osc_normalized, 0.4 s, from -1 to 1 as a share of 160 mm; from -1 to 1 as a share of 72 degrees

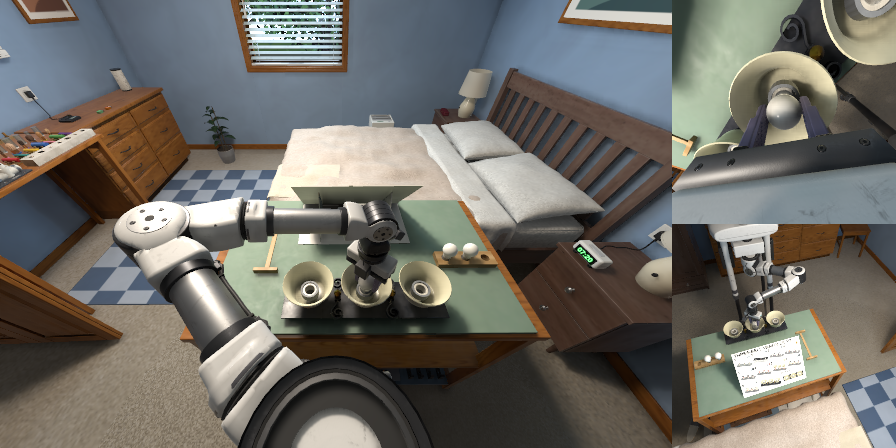R 566 -83 130, 0 0 -100, -63 -77 0, 44. Base. Head 0 45. Camera 251 0 660, 71 0 -71, 0 -100 0

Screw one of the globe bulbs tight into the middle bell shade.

[-0.001, -0.001, -0.002, -0.001, 0.000, -0.660, 0.31, 0.000, 0.000, 0.000, 0.000, 0.000]
